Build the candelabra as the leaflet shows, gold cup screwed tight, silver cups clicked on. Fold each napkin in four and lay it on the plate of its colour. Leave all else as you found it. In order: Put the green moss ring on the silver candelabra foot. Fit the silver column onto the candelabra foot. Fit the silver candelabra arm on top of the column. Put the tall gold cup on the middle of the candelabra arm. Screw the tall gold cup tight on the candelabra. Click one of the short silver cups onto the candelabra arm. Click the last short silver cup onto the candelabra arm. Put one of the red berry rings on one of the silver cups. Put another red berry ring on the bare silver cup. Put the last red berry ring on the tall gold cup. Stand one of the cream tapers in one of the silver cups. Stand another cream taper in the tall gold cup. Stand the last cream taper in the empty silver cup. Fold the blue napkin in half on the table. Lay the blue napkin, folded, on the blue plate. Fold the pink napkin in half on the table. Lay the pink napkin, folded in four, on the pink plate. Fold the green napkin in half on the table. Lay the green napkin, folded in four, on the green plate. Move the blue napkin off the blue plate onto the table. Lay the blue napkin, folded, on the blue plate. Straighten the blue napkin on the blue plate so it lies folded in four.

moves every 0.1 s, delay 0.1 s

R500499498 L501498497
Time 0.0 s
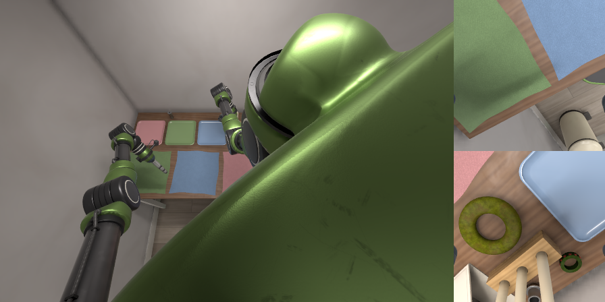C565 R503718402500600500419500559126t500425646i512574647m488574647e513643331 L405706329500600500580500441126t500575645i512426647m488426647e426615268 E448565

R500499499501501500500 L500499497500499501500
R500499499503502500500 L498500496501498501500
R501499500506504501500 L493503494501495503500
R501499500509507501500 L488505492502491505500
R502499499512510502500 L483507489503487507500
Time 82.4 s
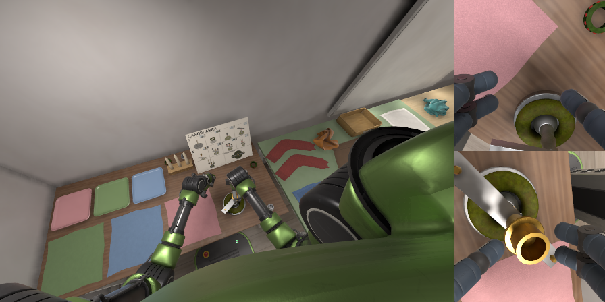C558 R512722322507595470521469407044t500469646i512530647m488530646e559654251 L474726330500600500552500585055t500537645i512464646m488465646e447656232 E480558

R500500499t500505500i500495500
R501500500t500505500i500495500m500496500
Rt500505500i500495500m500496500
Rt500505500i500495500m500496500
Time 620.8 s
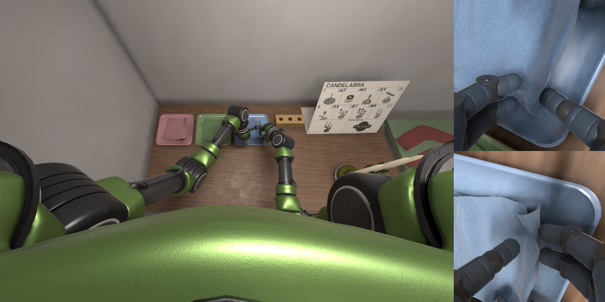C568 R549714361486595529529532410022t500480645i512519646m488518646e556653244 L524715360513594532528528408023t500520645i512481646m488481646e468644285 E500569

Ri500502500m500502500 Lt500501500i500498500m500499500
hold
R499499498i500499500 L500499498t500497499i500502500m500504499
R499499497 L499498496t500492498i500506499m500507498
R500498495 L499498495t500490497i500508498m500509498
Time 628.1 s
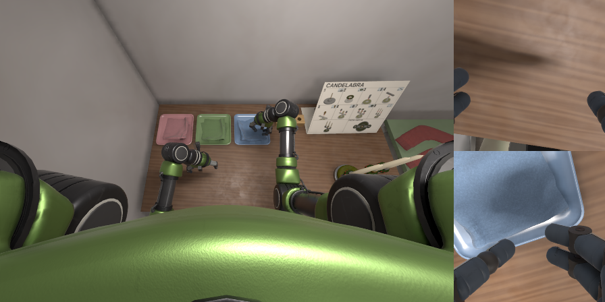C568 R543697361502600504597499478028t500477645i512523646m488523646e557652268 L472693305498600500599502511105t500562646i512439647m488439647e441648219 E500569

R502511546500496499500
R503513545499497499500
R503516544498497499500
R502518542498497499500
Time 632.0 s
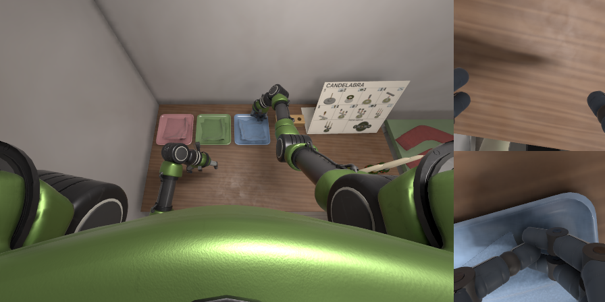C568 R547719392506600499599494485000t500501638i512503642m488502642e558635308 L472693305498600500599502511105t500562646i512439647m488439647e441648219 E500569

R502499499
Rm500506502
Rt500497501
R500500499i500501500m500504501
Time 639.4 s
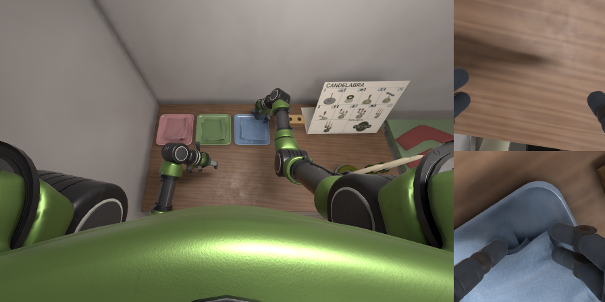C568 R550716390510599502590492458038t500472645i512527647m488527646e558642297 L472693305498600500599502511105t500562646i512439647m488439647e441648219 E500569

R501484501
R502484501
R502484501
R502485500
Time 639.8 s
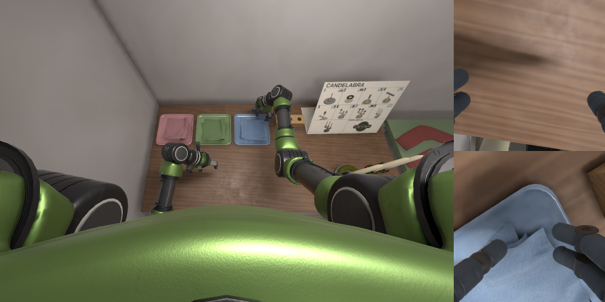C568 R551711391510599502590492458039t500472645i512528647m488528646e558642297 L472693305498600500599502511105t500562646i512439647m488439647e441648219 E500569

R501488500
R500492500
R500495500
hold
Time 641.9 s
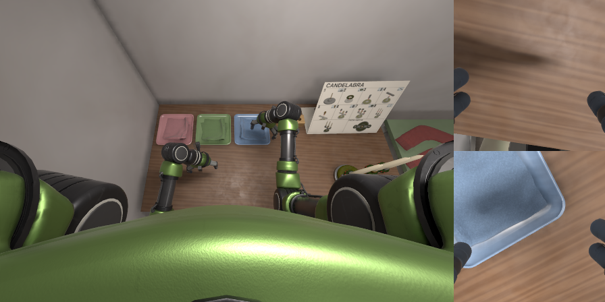C568 R547694355507600502591495459105t500439646i512561647m488561647e557653262 L472693305498600500599502511105t500562646i512439647m488439647e441648219 E500569

R495496449499500502500
R495496449499499502500
R494496448
R494495448499499502500
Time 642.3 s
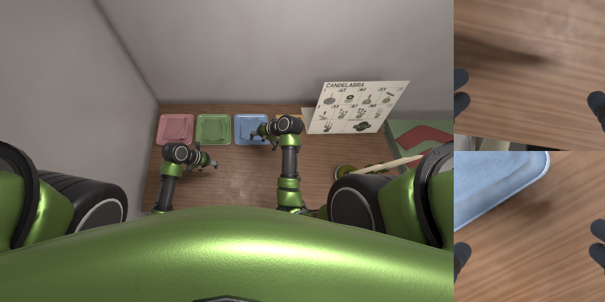C568 R545693338505600501591496459105t500439646i512561647m488561647e557653246 L472693305498600500599502511105t500562646i512439647m488439647e441648219 E500569

R494495449
R495496453499500502500
R495497458
R496498468499500501500
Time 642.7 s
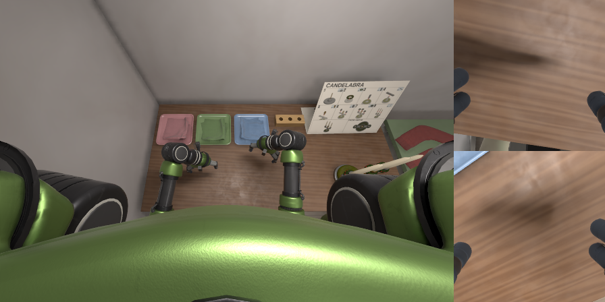C568 R544692322503600500591498459105t500439646i512561647m488561647e556651230 L472693305498600500599502511105t500562646i512439647m488439647e441648219 E500569

R497498477
R499499487
hold
hold
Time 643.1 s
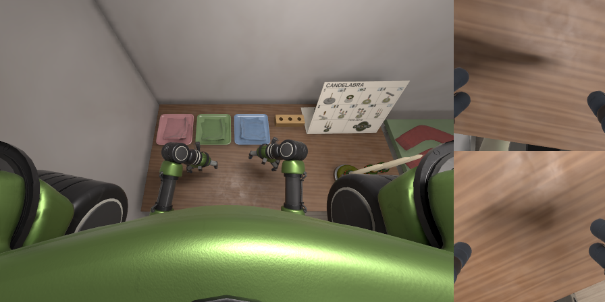C568 R543691313502600500591498460105t500439646i512561647m488561647e556648221 L472693305498600500599502511105t500562646i512439647m488439647e441648220 E500569

hold
hold
hold
hold
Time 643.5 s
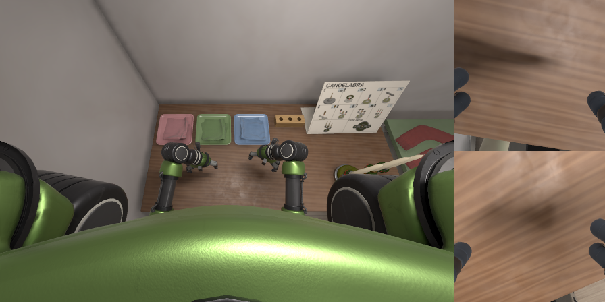C568 R543691313502600500591498460105t500439646i512561647m488561647e556648221 L472693305498600500599502511105t500562646i512439647m488439647e441648219 E500569

R500500500
hold
hold
hold
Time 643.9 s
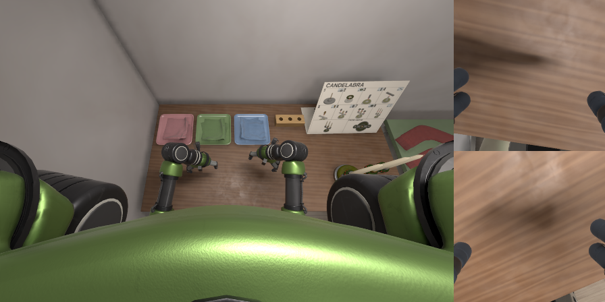C568 R543691313502600499591498460105t500439646i512561647m488561647e556648221 L472693305498600500599502511105t500562646i512439647m488439647e441648219 E500569

done
